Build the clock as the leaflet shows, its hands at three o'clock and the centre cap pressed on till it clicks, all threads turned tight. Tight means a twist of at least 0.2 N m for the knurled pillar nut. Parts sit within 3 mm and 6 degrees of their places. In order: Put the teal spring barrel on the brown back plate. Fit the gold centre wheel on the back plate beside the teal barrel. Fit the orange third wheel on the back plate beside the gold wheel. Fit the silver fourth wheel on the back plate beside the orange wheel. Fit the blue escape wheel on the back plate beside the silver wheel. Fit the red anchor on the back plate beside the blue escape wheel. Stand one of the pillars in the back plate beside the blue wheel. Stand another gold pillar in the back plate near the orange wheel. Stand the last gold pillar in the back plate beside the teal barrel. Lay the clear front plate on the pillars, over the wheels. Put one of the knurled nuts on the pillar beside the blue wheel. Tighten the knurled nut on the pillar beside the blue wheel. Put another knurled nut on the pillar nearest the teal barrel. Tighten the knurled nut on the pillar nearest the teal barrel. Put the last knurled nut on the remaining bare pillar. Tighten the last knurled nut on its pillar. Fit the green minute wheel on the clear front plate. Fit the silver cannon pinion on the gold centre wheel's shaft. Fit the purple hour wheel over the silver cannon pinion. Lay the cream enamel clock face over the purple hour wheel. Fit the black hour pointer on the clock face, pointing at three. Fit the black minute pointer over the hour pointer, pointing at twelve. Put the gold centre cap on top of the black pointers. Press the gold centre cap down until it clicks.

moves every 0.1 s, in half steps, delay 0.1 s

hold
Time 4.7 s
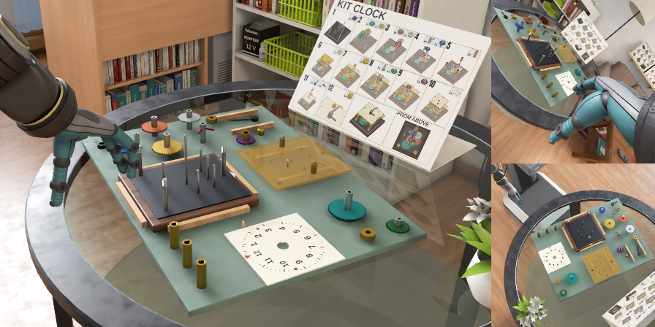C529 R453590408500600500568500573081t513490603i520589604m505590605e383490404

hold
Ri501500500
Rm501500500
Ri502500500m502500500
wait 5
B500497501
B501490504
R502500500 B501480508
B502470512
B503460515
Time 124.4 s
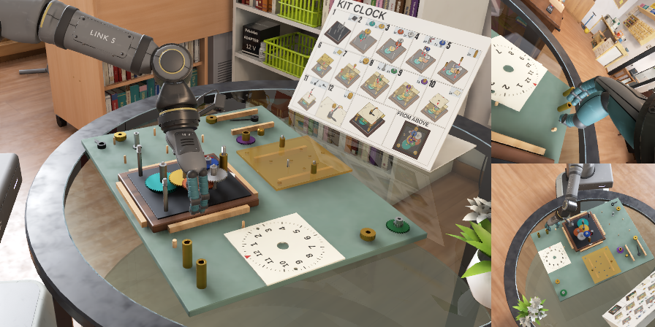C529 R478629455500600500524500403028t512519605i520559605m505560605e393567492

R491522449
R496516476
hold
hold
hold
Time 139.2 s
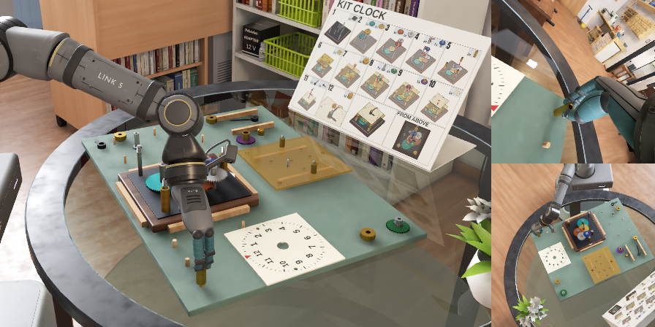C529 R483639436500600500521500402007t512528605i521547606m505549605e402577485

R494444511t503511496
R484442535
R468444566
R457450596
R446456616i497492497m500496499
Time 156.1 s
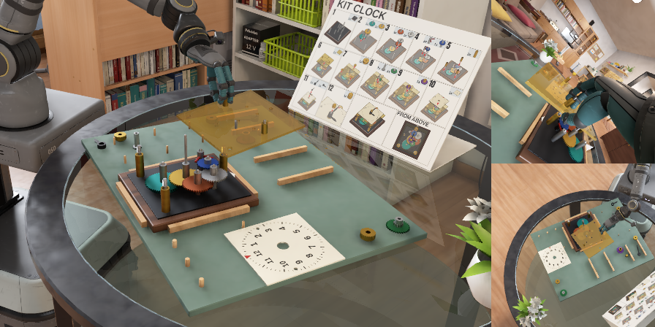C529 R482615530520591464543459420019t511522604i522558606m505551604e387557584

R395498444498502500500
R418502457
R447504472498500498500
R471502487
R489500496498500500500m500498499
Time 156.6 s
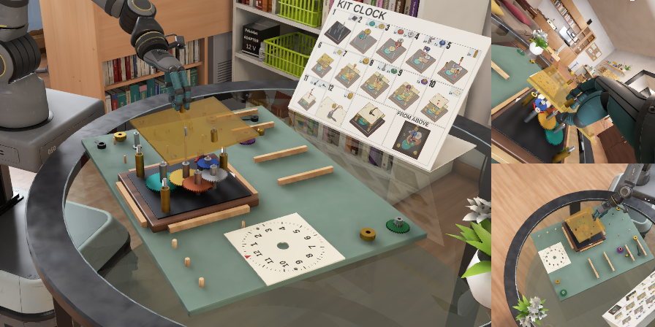C529 R466615522521591463542458420019t513522604i521558606m505550604e376554586

hold
hold
hold
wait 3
R500498500498500498500
hold
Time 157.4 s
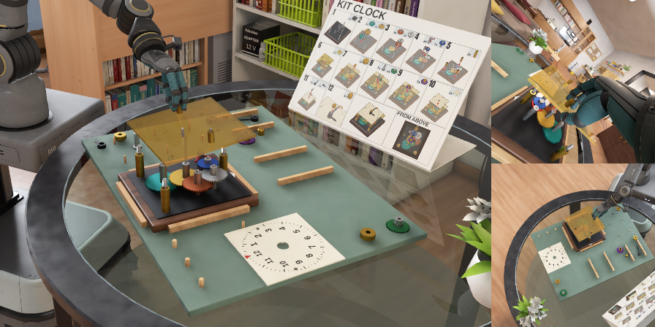C529 R466615522520591463543458420019t513522604i521559606m504550604e376554586

Rt503516495i497485495m501499500
hold
hold
R500502498496504503500
R502506500492506503500
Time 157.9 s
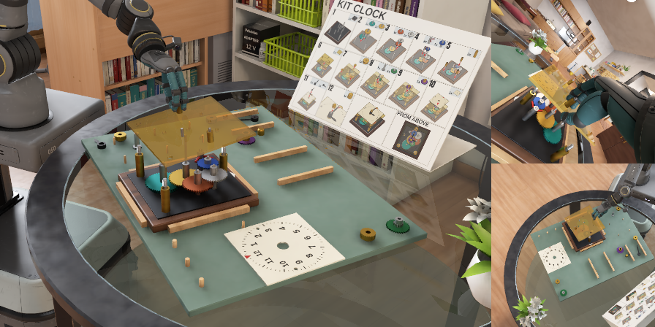C529 R466615522520590462542457420020t513523604i520559606m505551604e376554586

R502508500491508506500
R502510502489508506500
R502510500491508506500
R502512500492508503500
R502512500
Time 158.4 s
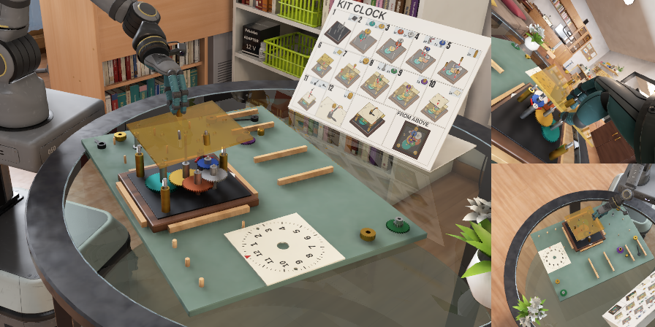C529 R466617522515589457540455420020t513523604i520559606m505551605e379554586

R500512500496502501500
R500510500t501516495
hold
hold
hold
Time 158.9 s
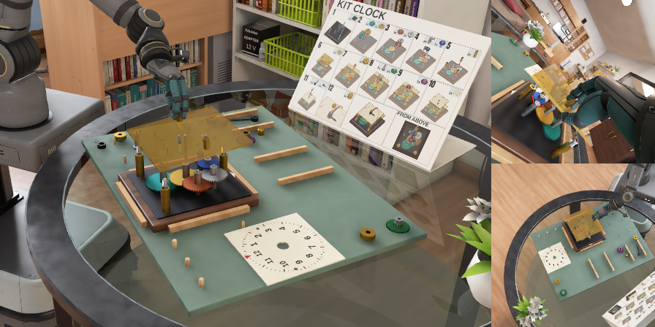C529 R466620521513588454539453421020t513522604i520559606m505551605e381555585

hold
hold
hold
R500516500497500505500
R500532500493502509500
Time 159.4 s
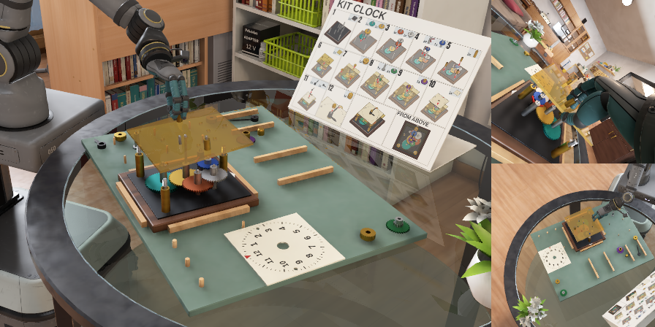C529 R466620521513588454539453421020t512522604i520559606m505551605e381555585

R502546502492502512500
R502546502491502510500
R502538500495500507500
R500528500
R500516500
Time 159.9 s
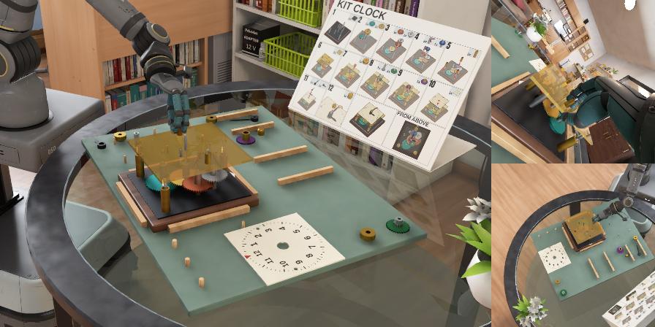C529 R466628522507587451541453422020t512523604i520558606m505551605e386557583

hold
hold
hold
hold
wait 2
R498496500505502491500t504515496m500499500
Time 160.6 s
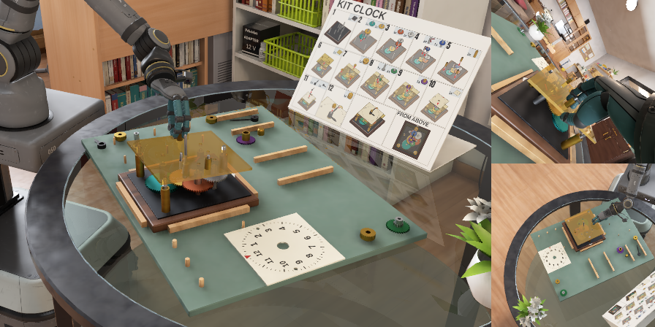C529 R466630522506587451542453422020t512523604i520559606m505551605e388557583

R498492500508504485500
R498492500508504485500
R498494500
hold
hold
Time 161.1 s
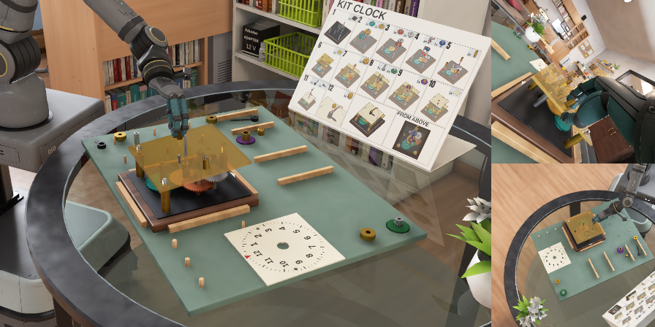C529 R466629522511588454537453420020t512523604i520558606m505551605e386557583

R498498500
R498500500
R500500498
hold
hold
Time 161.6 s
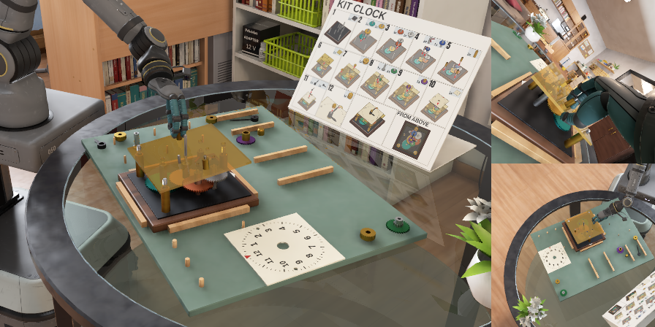C529 R466630522511588454537453420020t512523604i520558606m505551605e386557583

R502498498
hold
R504500499
hold
R502500502
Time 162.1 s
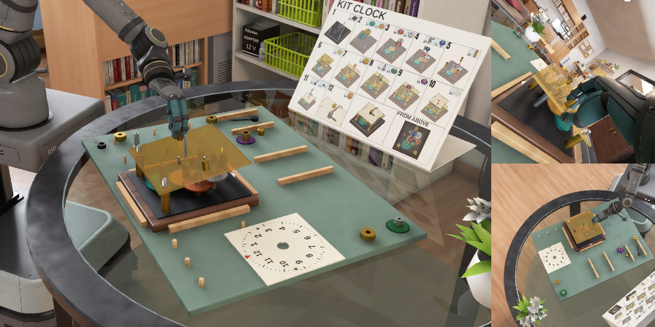C529 R466630522511588454537454419020t512522604i520558606m505551605e386557583

R501498504498500498500
hold
hold
R500498502
R498498502
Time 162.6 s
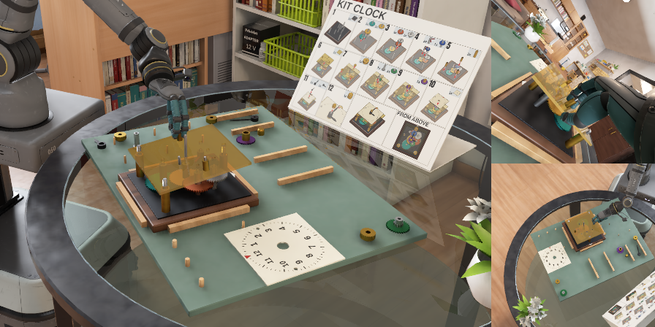C529 R466630522512588454536453420020t512523604i520558606m504552605e387557583

R498498500
hold
R500498500
hold
hold
hold
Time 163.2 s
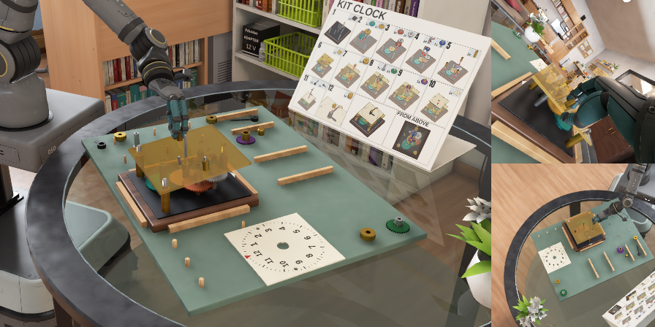C529 R466630522512588454536453420020t512523604i520558606m504552605e386557583

R500498500
hold
hold
hold
R502494500493500507500
R502492502486500514500
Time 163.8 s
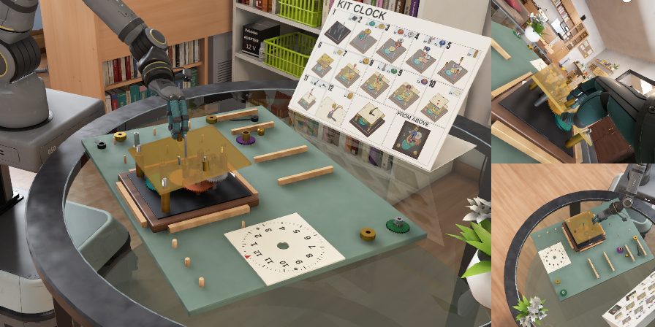C529 R466630522512588454537453420020t512523604i520558606m504552605e386557583

R503492504486500514500
R501496504
hold
R496500501
hold
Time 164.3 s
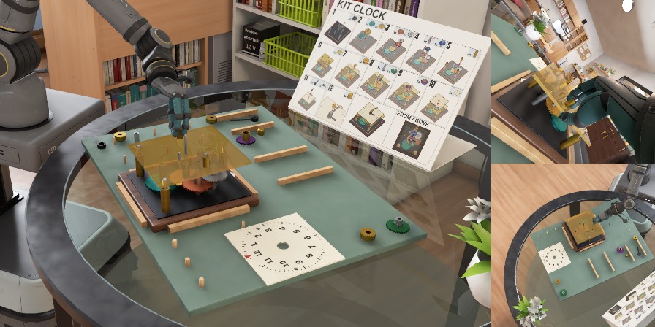C529 R466629522505586448540451423020t513523604i520558606m504552605e388557583

R496498499t502514496i498485495m501498499
R497498496
R499498496
R501500496
R503500495
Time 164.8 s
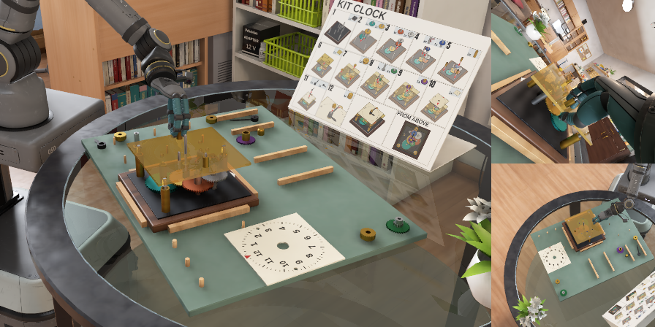C529 R466630522506586448540451423020t513523604i521558605m505552605e388557583

hold
R504498499
R502498502
R503498504
R501500504
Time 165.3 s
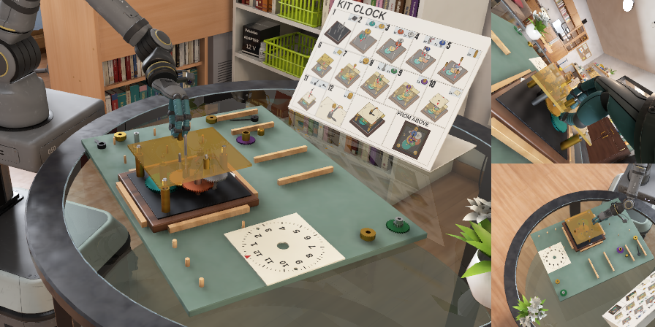C529 R466630522505586448540451423020t512522604i520558605m505551605e389558583

hold
R498500502500498500500
R498498502
R496498503
R496498501
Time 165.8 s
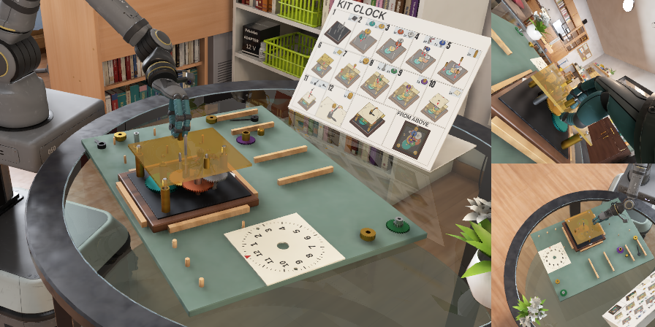C529 R466630522506586449541451423020t512523604i520558605m505552605e388558583

R498498498
R500498498
hold
hold
hold
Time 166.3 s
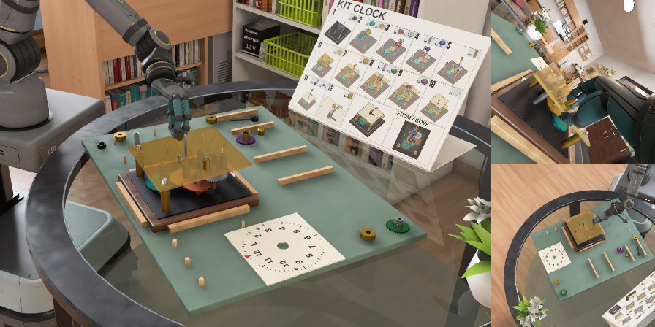C529 R466630522506586449541451423020t513523604i520558605m505552605e388558583

hold
hold
hold
hold
R500506498
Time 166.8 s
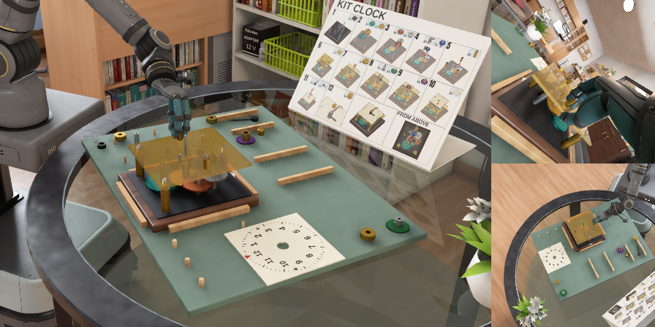C529 R466630522506586449541451423020t513523604i520558605m505552605e388558583

R500514498500500502500
R500518498
R500516500
hold
R500504500
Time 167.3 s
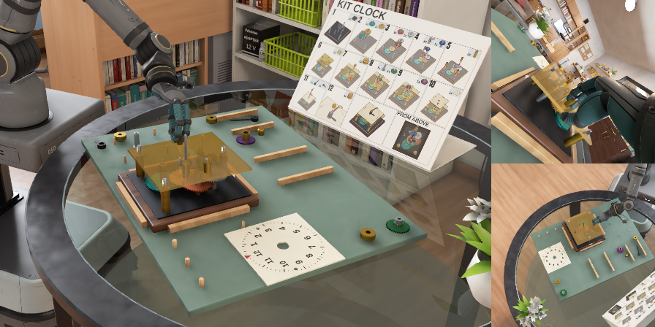C529 R466633522505586449541452423019t512523604i520558605m505552605e390558583

hold
hold
hold
hold
hold
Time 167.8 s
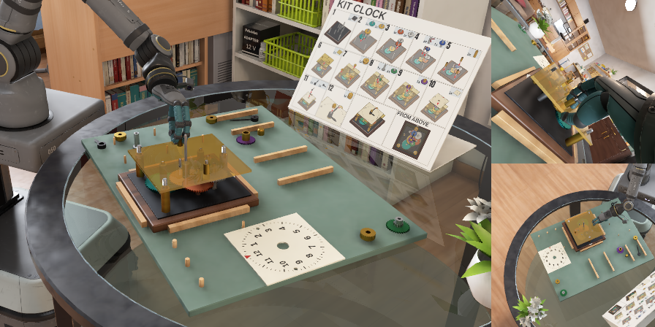C529 R466633522505586449541452422020t513523604i521558605m505552605e390558583

R500500500t501507498i499492498m500499499
Rt501500500i500499500m500501500
Rt500499500i500501500
Rt500498500i499502500m500502500
Rt500498500i499502500m500503500
Rt500497500i499502500m500503500
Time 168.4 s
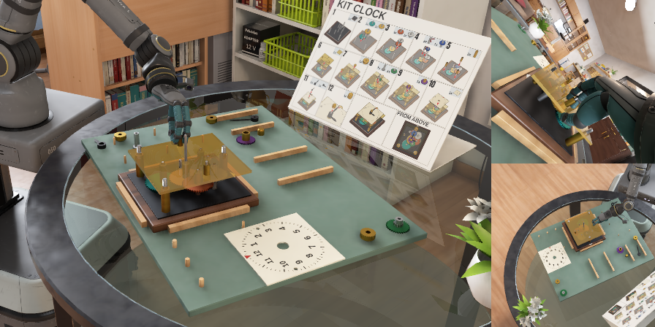C529 R466633522505586449541452423024t512521604i521561606m505553605e390558583

Rt500492500i499507499m500514500
Rt500493500i499508499m501516500
Rm501515500
Rt500498501i500500501m501505500
R500486498i500497500m500498500
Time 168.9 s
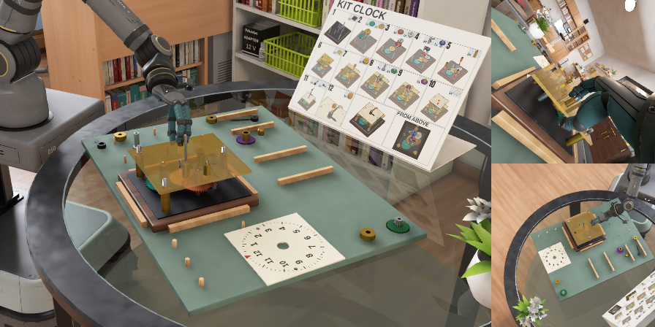C529 R466633522505586449541452423044t512513604i520570605m505570605e390558583

R500462498i500496500
R500430498m500497500
R500406498
R500402500
R500412500
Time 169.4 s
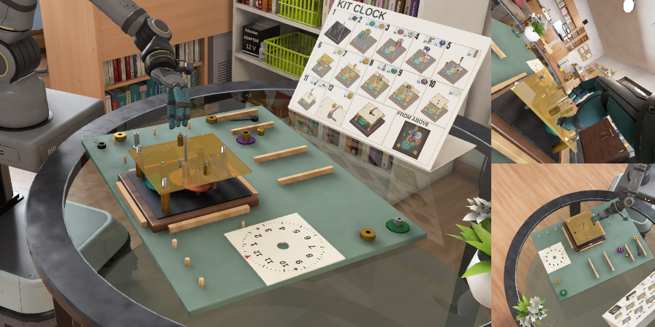C529 R466622522505586449541452423040t512513605i520566605m505566605e385556584

R500438500
R500464500
hold
hold
hold
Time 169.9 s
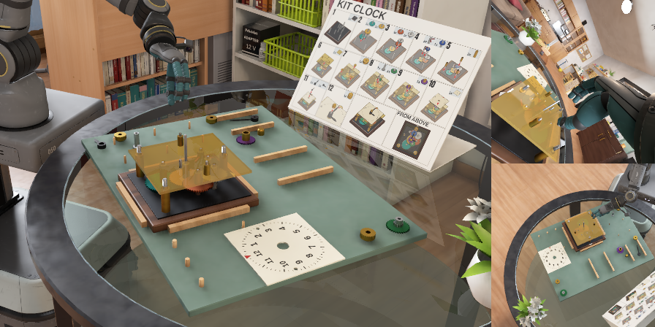C529 R466612522505586449541452423040t512513605i520566605m505566605e380555586

hold
hold
hold
R502502498
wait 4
B500495504
B500485511
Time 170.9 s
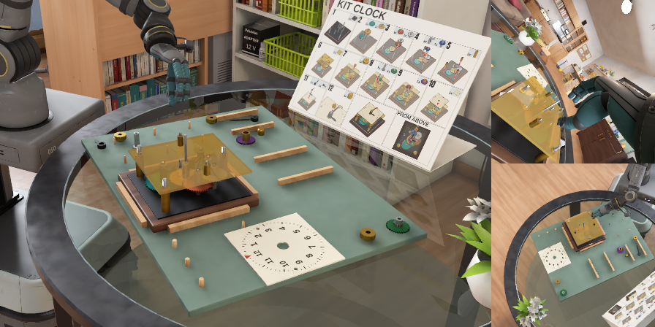C529 R466612522505586449541452423040t512513605i520566605m505566605e381555586

B500473520
B501462527
B501453534
B502445541
B502438546
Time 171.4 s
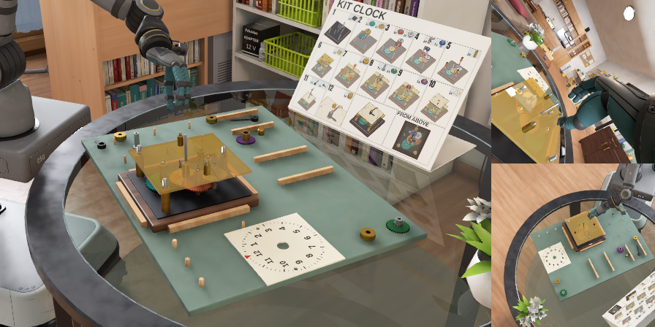C529 R466612516509586450548452427040t512513605i520566605m505566605e376555574

B503432550
B503429552
B503429553
B503430552
B503433550
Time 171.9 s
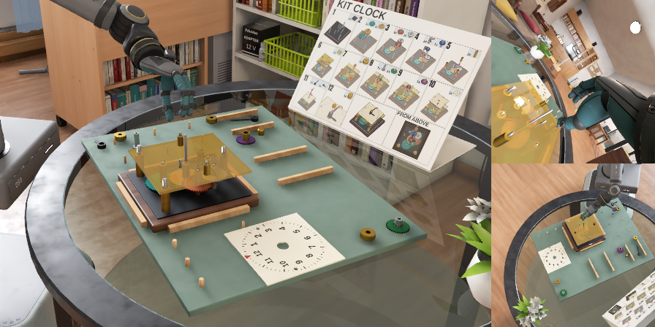C529 R469612504519586452561452438040t512513605i520566605m505566605e369555541

B502437546
B502444541
B501452535
B501462528
B501472521
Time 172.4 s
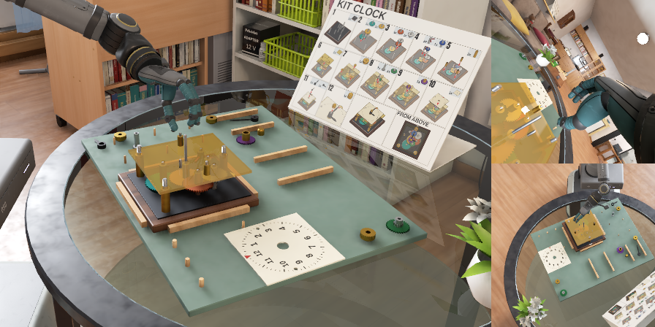C529 R472612495526586456569452447040t512513605i520566605m505566605e368555518

R500500502 B501484513
hold
hold
hold
hold
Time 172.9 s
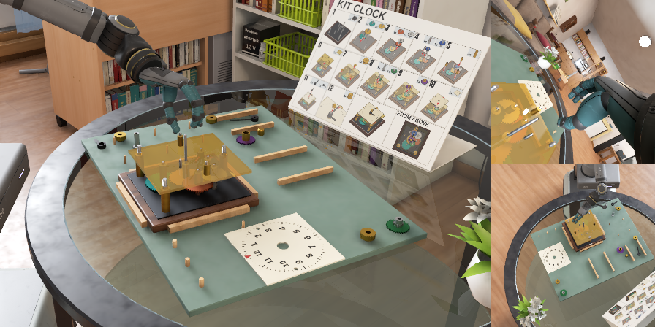C529 R473612495527586456571452448040t512513605i520566605m505566605e368555515

hold
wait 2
R502504524505498503500t501502499i500499500m500499500
R507508552507496505500t501509499i500496500m500496500
R510518587512494510500t500504499i500499500m500499500
R512526609516494512500t500499500
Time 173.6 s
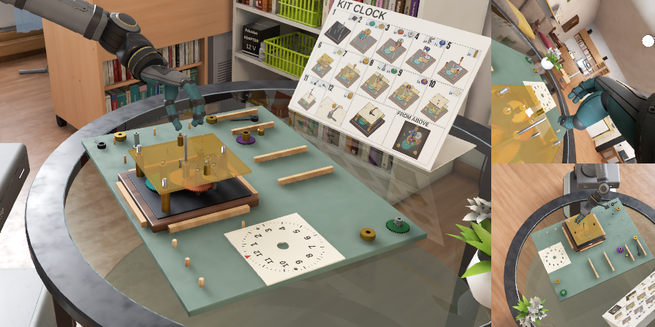C529 R473613500526587459572454448034t513517604i520564605m505564605e369555515

R512534624518492513500
R513538628518492513500
R513540630519492515500
R513540630521492515500t500499500
R513540630521492515500
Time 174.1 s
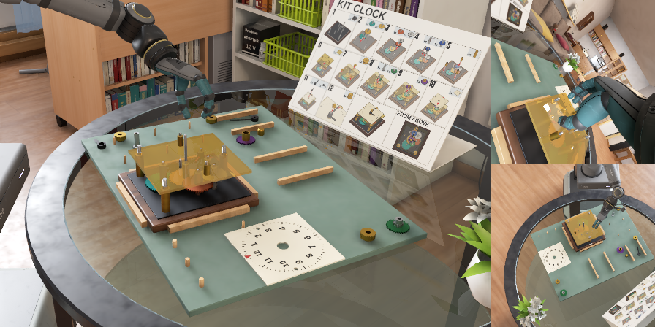C529 R476620526519594471579468447037t513515604i520565605m505565605e376558520

R513540630520492513500
R513540630520492513500
R513540630520492513500
R513540630521490515500
R513542630519490515500
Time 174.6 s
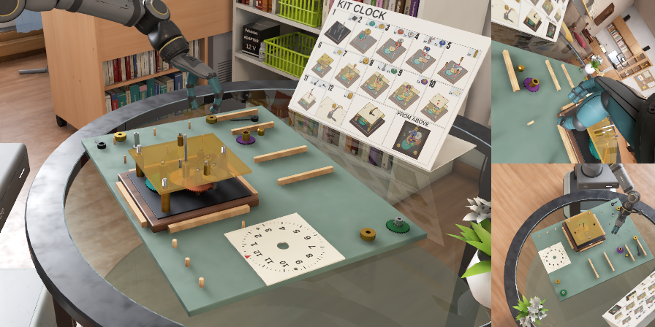C529 R478630557509599487585486448038t513514604i520565605m505565605e389567529

R513540628518490513500
R512540620518492511500
R510540594516494510500
R506538562511496506500
R503526532
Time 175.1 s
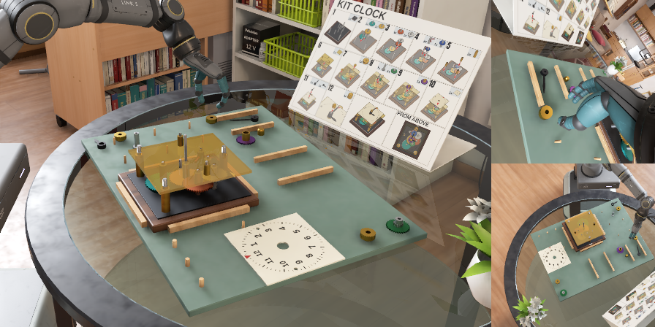C529 R480638579501600498588499452038t513514604i520565605m505565605e397578538

R502512512
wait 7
R500498498
hold
hold
R500512498
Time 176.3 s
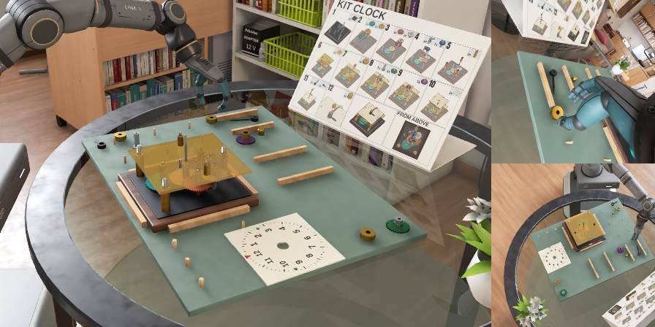C529 R480640582500600500588500453038t513514604i520565605m505565605e398581540

R498526498
R498538498
R498538498
R498536498e510510496
R498530498
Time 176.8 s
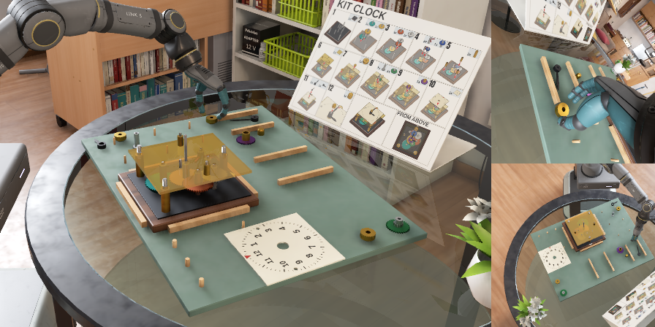C529 R480647582500600500588500453038t513514604i520565605m505565605e399583540

R500518498
hold
hold
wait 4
Rt500505500i500496500m500495500
hold
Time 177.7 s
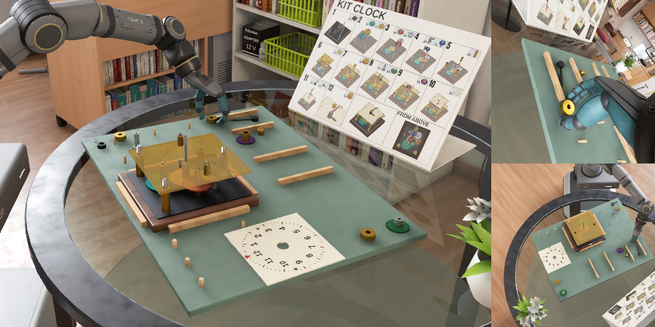C529 R480649582500600500588500453038t513514604i520565605m505565605e400583539

Ri500496500m500495500
Rt500504500i500496500m500495500
Rt500503500i500496500m500495500
Rt500503500i500496500m500495500
Rt500503500i500496500m500495500
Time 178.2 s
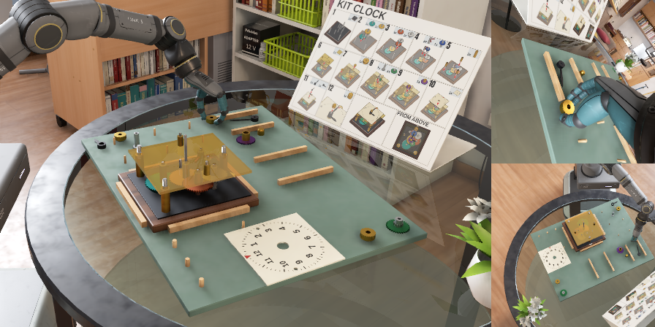C529 R480649582500600500588500453024t513521604i520558605m505556605e400583539

Rt500504500i500496500m500495500
Rt500501500i500501500m500499500
Rt500505499i500499500m500499499
Rt501509498i499497499m500497498
hold
R500496498t500506498i500497499
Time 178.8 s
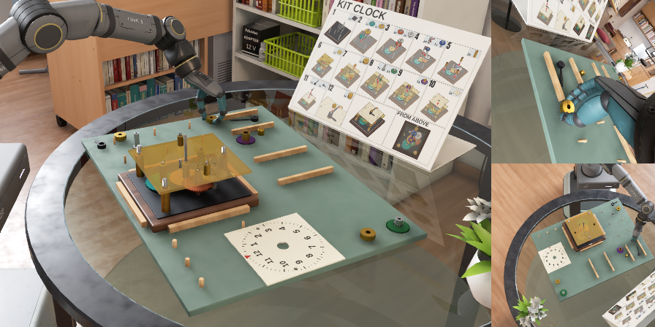C529 R480649582500600500588500453020t513522604i520556605m506554605e400583539

R500488498t500507498i500496499m500496499
R500478498
R500470500
R502462488500502500500t500508498m499495498
R505454469500504500500
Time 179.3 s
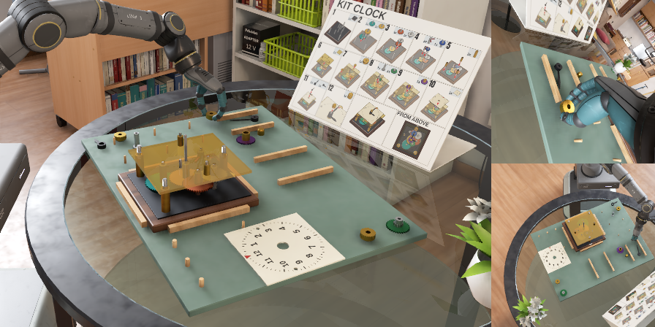C529 R480645581500600500588500452020t513523604i520556605m506554605e399582539

R508450440500508500500
R512452411500512500500i499496499
R516458388500516500500t501509498
R516460380500518502500
R516462378500518502500t501510498i499495499m500495498
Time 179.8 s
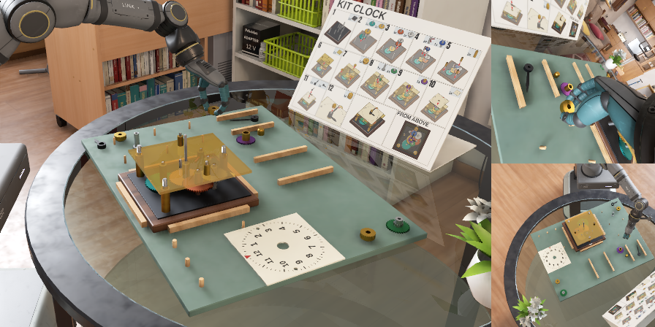C529 R482637566500600500584500446019t513523604i520556605m505554605e397576533

R516462376500518500500
R516462376500518500500
R516464376500518500500
R516464378500518500500
R516468376500518500500
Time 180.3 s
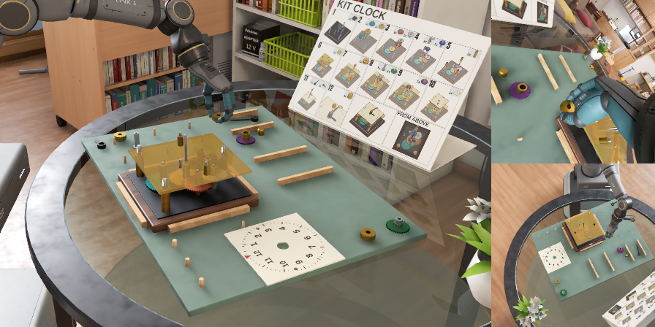C529 R486629541500600500577500436019t513523604i520556605m505554605e394570523

R516472376498518500500
R516478378498518500500e501498459
R513488394498516500500
R510502423500512500500
R507510454
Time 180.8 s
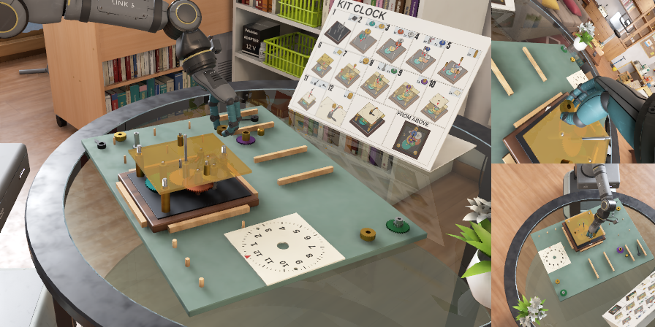C529 R489625515500600500567500426019t513523604i520556605m505554605e393568514

hold
hold
hold
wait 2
Rt499510498i500495499
hold
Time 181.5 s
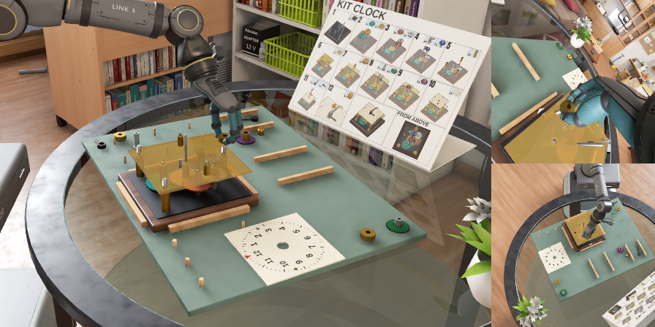C529 R489626512500600500567500425019t513523604i520556605m505554605e394569513

hold
hold
R498506500
R496514503
R496518503t501510497
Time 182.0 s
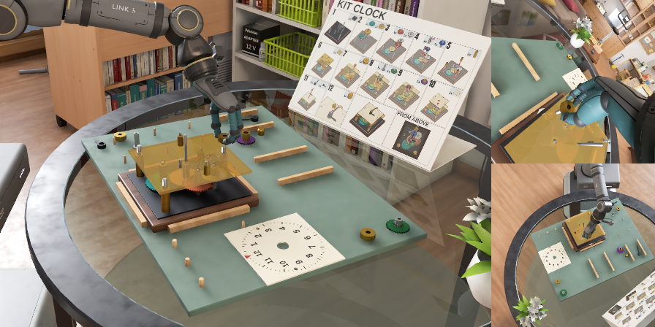C529 R489626512500600500567500425019t512523605i520555605m505554605e394568513

R498518502
R500516500
R500514500
R500510500
hold
